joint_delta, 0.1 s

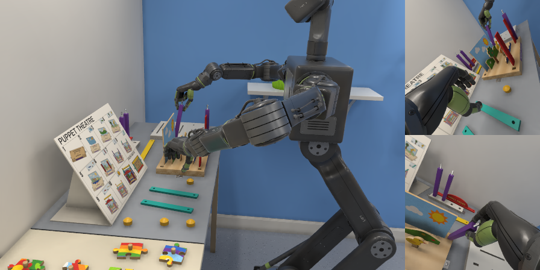R joints 55 75 -56 110 57 -49 46, 527 -341 988, 21 16 -97, 98 -5 20, 5, tips 15 32 124, 16 58 125, 7 45 63, -10 42 56, -22 42 50. L joints 93 62 -122 118 16 -4 61, 449 127 922, 25 -34 -90, -52 74 -43, 45, tips 15 -17 124, 21 -77 125, 4 -77 125, -12 -78 122, -27 -79 109. Torso joints 429. Base. Camera 260 1255 1413, 10 -94 -32, -99 -11 2

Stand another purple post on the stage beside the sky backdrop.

R569402483451491352459495t504529487i506473486m500499501r500499501l501500500 L500500500500500500500501t500500500i500500500m500500500r500500500l500500500 B500500500
